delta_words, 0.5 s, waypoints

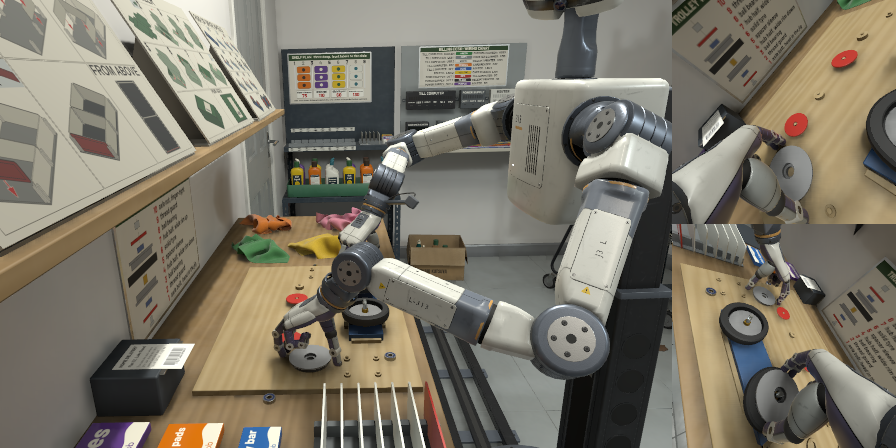R 51 443 1053, 5 100 5, -79 7 -61, 73, tips 15 4 124, 24 92 126, 6 92 126, -11 43 56, -22 42 51. L -60 492 777, 1 100 0, 92 -1 -39, 93, tips 15 7 124, 24 -100 126, 6 -101 125, -9 -40 66, -22 -39 59. Base. Camera 522, -1 29 96, 100 2 0

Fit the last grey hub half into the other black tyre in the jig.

R left 3 down 3 near 2 tipaway 0 close 14t500512500i500495501m500492500r500500500l501499501 L down 2 tipaway 0 close 33t500482501i500510500m500513500r500500497l501499497 B500500500
